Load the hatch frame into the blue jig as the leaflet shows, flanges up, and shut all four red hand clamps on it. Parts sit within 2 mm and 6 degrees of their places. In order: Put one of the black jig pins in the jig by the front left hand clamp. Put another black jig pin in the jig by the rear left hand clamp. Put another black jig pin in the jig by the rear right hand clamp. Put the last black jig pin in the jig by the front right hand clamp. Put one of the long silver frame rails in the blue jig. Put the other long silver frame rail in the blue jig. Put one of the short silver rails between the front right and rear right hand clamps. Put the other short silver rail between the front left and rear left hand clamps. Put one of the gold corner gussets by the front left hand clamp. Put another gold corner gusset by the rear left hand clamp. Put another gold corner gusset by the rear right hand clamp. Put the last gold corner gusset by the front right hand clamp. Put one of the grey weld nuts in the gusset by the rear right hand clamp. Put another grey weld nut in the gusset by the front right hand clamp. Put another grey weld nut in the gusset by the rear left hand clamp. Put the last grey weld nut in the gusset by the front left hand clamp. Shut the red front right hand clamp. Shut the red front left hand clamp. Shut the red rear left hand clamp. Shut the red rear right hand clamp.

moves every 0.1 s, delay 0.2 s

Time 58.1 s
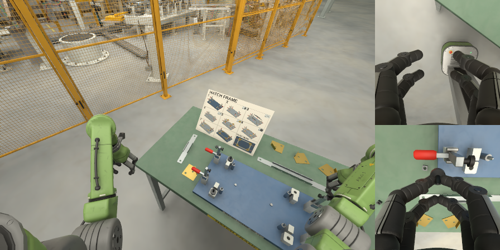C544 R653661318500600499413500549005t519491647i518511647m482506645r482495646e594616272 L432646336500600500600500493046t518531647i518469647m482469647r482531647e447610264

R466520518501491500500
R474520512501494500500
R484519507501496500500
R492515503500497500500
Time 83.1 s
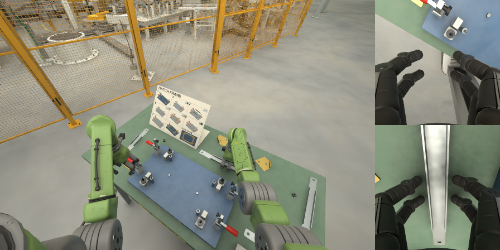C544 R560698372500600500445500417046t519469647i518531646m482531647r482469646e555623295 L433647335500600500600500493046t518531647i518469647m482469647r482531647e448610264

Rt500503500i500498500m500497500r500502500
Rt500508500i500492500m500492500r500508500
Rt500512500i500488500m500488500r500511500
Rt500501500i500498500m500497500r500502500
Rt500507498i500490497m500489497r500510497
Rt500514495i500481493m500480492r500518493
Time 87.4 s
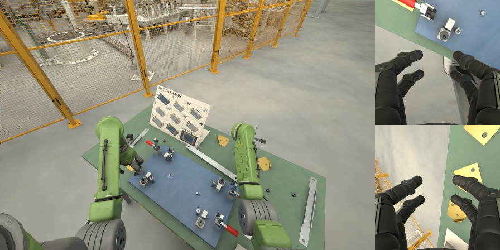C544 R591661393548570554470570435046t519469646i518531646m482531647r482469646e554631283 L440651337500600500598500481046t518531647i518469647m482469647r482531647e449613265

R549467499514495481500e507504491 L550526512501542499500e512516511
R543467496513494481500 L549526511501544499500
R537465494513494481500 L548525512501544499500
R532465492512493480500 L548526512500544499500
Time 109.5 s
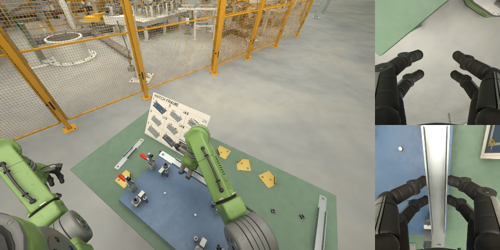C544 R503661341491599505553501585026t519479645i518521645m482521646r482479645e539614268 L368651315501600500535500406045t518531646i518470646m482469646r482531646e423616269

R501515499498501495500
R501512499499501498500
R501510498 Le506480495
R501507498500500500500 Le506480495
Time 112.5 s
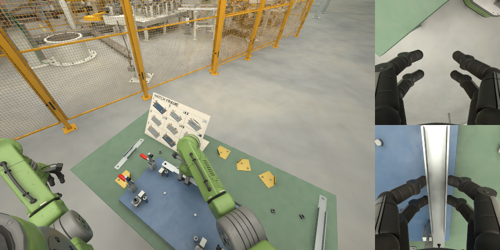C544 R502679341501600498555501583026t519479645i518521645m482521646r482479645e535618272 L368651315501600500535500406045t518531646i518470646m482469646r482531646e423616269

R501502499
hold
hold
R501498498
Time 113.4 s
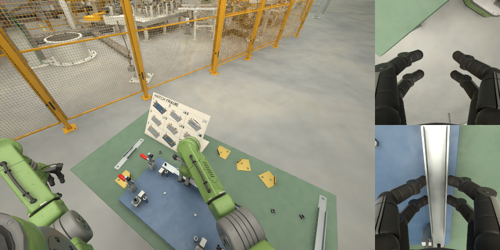C544 R502682341501600499555501583026t519478646i518521645m482521646r482478646e535619272 L368651315501600500535500406045t518531646i518470646m482469646r482531646e423616269

Rt500499500i500501500m500501500r500499500
Rt500498500i500502500m500502500r500499500
Rt500494500i500506500m500507500r500495500
Rt500493500i500507501m500507500r500494500
R501498498t500496500
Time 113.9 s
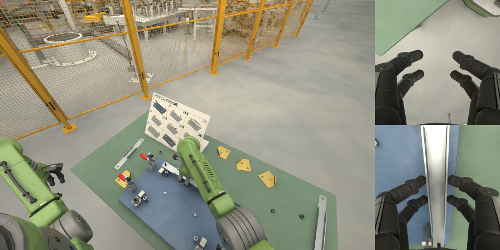C544 R502682341501600498555501583033t519475646i518524645m482524646r482475646e535619272 L368651315501600500535500406045t518531646i518470646m482469646r482531646e423616269

R502492498t500498500
R505484498m500502500r500498500
R517477496i500501500
R532475492
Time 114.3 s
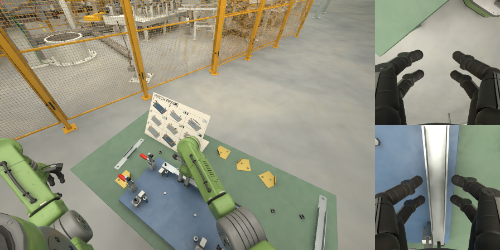C544 R503681341501600498555501584044t519470646i518530646m482530646r482470646e535618272 L368651315501600500535500406045t518531646i518470646m482469646r482531646e423616269

R548478489
R559483488500499500500 L502498498
R565490487500497500500e522504480
R566495487500495500500e519506482
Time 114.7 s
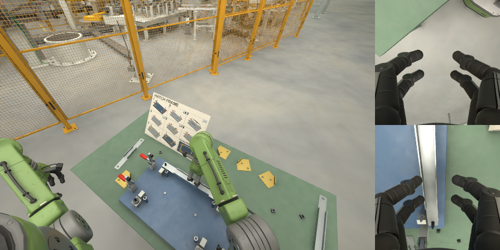C544 R517671338500600499555500584045t519469646i518530646m482531646r482469646e541616267 L368651315501600500535500406045t518531646i518470646m482469646r482531646e424616269

R566501487499489500500e517509484
R566503487499483499500
R565506485500477499500
R564506485500474499500
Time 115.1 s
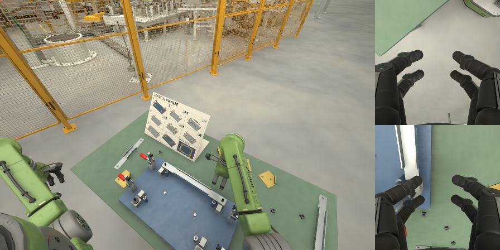C544 R543668334499600499545501589046t519469646i518531646m482531646r482469646e549617259 L368650315501600500535500406045t518531646i518470646m482469646r482531646e423615269

R564507483500472499500
R563507482500471499500
R563506480500469499500
R562505478500468499500
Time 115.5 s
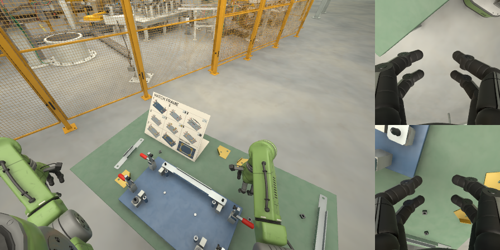C544 R569671328500600500510500599046t519469646i518531646m482531646r482469646e553621254 L368650315501600500535500406045t518531646i518470646m482469646r482531646e423615269

R561504475500468499500
R559504473500469499500
R558504470500470499500
R558504469500471499500
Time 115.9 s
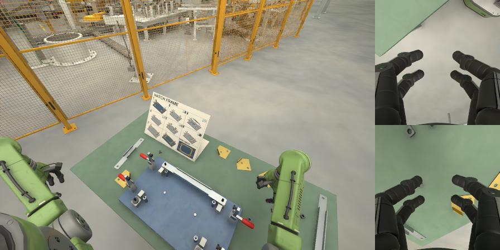C544 R593672319500600500467500594046t519469646i518531646m482531646r482469646e557625252 L368650315501600500535500406045t518531646i518470646m482469646r482531646e423615269

R558504468500473499500
R558505467500475499500
R558508466500479499500
R557511467500484499500
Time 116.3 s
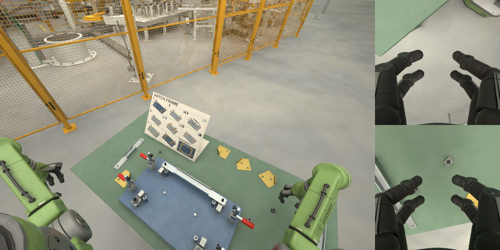C544 R616674307499600500433499574046t519469646i518531646m482531646r482469646e563628253 L368650315501600500535500406045t518531646i518470646m482469646r482531646e423615269

R552514470500491499500
R544517474
R534519480
R524520486
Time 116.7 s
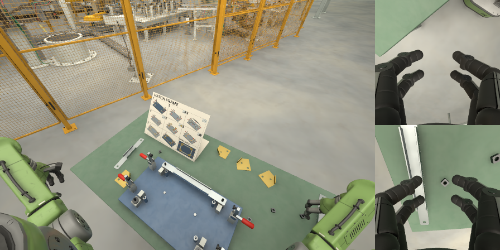C544 R638679295499600501420499560046t519469646i518531646m482531646r482469646e573630254 L368650315501600500535500406045t518531646i518470646m482469646r482531646e423615269

R513517492
R506514495
R502507498
hold
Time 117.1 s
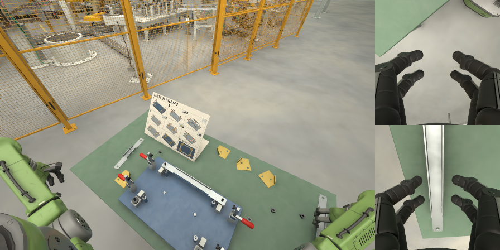C544 R646687290499600500420499560046t519469646i518531646m482531646r482469646e579632254 L368650315501600500535500406045t518531646i518470646m482469646r482531646e423615269

R500500499
hold
R500501499
R500506499
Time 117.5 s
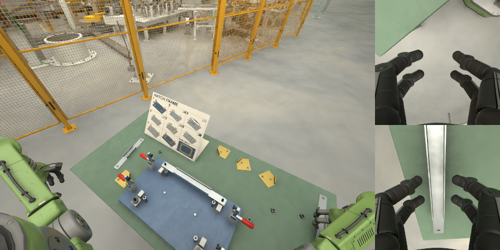C544 R647688290500600500420500560046t519469646i518531646m482531646r482469646e579632254 L368650315501600500535500406045t518531646i518470646m482469646r482531646e423615269

R501513499
R501517499
R500516500
R500512499
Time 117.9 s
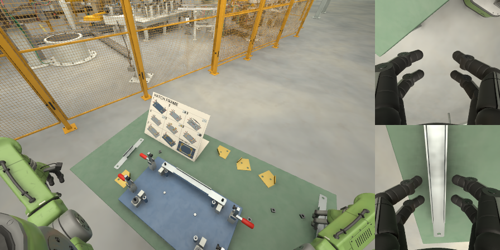C544 R647691290500600500420500560046t519469646i518531646m482531646r482469646e579633254 L368650315501600500535500406045t518531646i518470646m482469646r482531646e423615269

R500508499
hold
hold
hold
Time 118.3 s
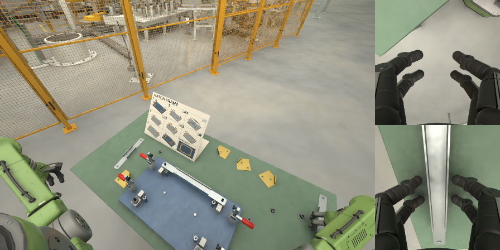C544 R647696290500600500420500560046t519469646i518531646m482531646r482469646e579634254 L368650315501600500535500406045t518531646i518470646m482469646r482531646e423615269

hold
hold
R499501500
hold
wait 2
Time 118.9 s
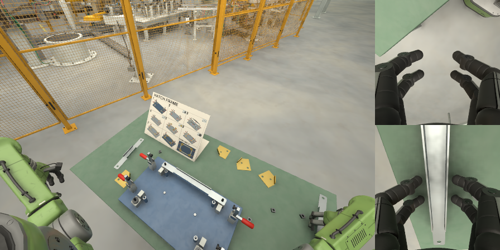C544 R647696290500600500420500560045t519469646i518530646m482531646r482469646e579634254 L368650315501600500535500406045t518531646i518470646m482469646r482531646e423615269

Rt500502500i500498500m500498500r500502500
Rt500507500i500492500m500492500r500508500
Rt500511500i500489500m500489500r500511500
Rt500507500i500493500m500493500r500508500
Rt500504499i500493498m500494498r500506498
Rt500510496i500485494m500486495r500514495
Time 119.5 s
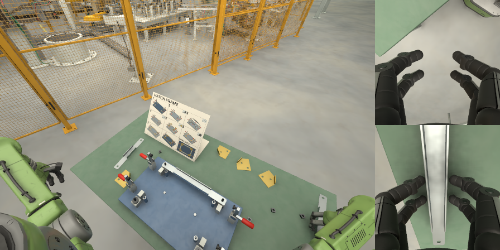C544 R647696290500600500420500560037t519474646i518526646m482527646r482473646e579634254 L368650315501600500535500406045t518531646i518470646m482469646r482531646e423615269

Rt500516494i500476490m500477491r500523491
Rt500516494m500477491r500523491
R499498499
R496492499500499500500
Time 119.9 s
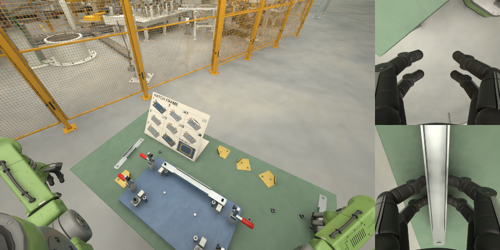C544 R647697290500600500420500560027t519478646i518521645m482521645r482478645e579634254 L368650315501600500535500406045t518531646i518470646m482469646r482531646e423615269

R491483501500497500500
R481471506500493499500
R470461511500489500500
R459459519500485500500
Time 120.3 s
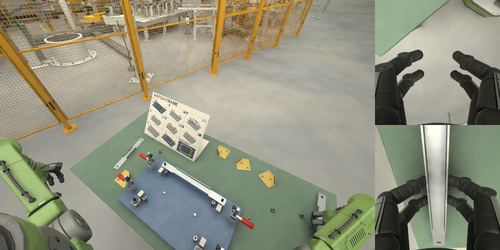C544 R645694290500600500419500559027t519478646i518521645m482521645r482478645e577634253 L368650315500600500535500406045t518531646i518470646m482469646r482531646e422615269

R453462526500482500500
R449468530500480501500
R448472532500478501500
R448476533500477501500
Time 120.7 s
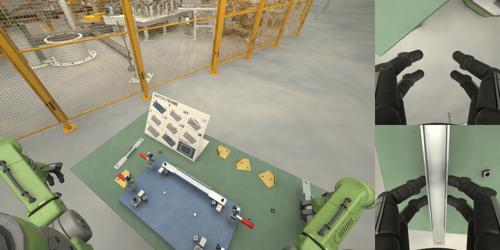C544 R628678299502600500408501539026t519478646i518521645m482521645r482478645e569632252 L368650315500600500535500406045t518531646i518470646m482469646r482531646e423615269

R448479532500476501500
R447481531500475502500
R446482530500474502500
R445482528500474501500
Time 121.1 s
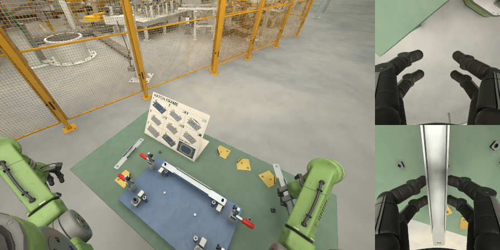C544 R606669312502600500400502507026t519478646i518521645m482521645r482478645e562629253 L368650315500600500535500406045t518531646i518470646m482469646r482531646e423615269

R443482526500474501500
R442483523500474501500
R441483521500474501500
R439483517500475501500
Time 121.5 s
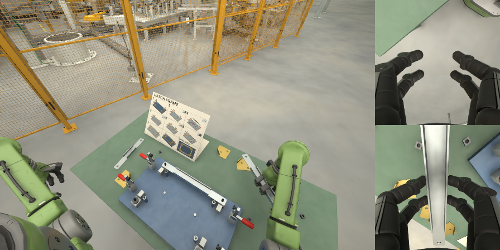C544 R587663322501600500403501475026t519478646i518521645m482521645r482478645e557624255 L368650315501600500535500406045t518531646i518470646m482469646r482531646e423615269

R438483513500476501500
R437484508500477501500
R435485504500478502500
R434487499500480502500
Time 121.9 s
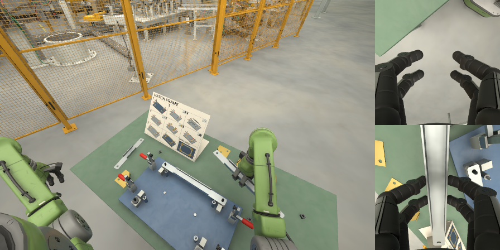C544 R559656330502600499420501440026t519478646i518521645m482521645r482478645e553620257 L368650315501600500535500406045t518531646i518470646m482469646r482531646e423615269

R433489494500482501500
R433492487500485501500
R434495481500489501500e487491493
R437499474e488497491
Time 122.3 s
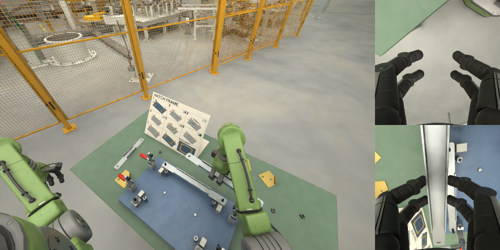C544 R532652330501600500439501421026t519478646i518521645m482521645r482478645e547615259 L368650315501600500535500406045t518531646i518470646m482469646r482531646e423615269

R439502469500498501500
R442506464
R444508461
R447514459
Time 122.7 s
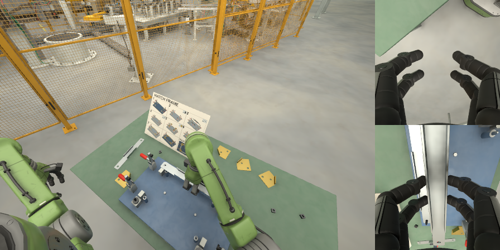C544 R506653319502600500445501417026t519478646i518521645m482521645r482478645e542614256 L368651315501600500535500406045t518531646i518470646m482469646r482531646e423615269

R450518458
R457522460
R465525465
R475526474
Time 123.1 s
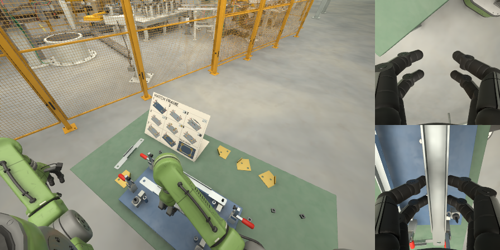C544 R485659303502600500445501417026t519478646i518521645m482521645r482478645e539616252 L368651315501600500535500406045t518531646i518470646m482469646r482531646e424615269

R484525481
R492520489
R497514495
R499506498
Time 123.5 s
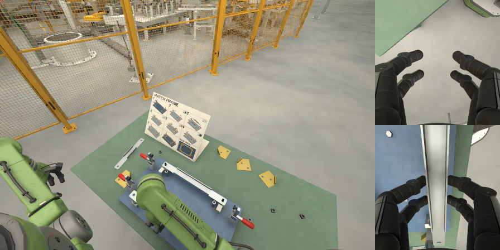C544 R476669294501600500445501417026t519478646i518521645m482521645r482478645e537620249 L368651315501600500535500406045t518531646i518470646m482469646r482531646e424615269

R500501499
hold
hold
hold
hold
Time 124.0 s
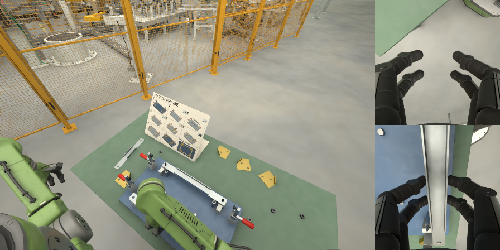C544 R475673293501600500445500417026t519478646i518521645m482521645r482478645e537622249 L368651315501600500535500406045t518531646i518470646m482469646r482531646e424615269

hold
R502499498
hold
hold
R501498499
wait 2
R503500500
R503502500500500501500
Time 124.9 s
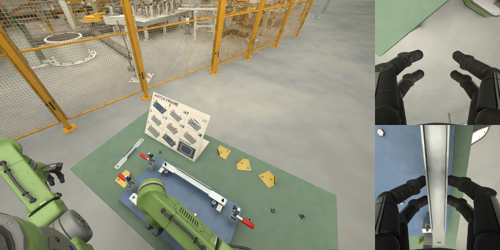C544 R475673293501600500445500417026t519478646i518521645m482521645r482478645e537623249 L368651315501600500535500406045t518531646i518470646m482469646r482531646e424615269

R502505499
R501506499
R501507499
R501507499 L501499499
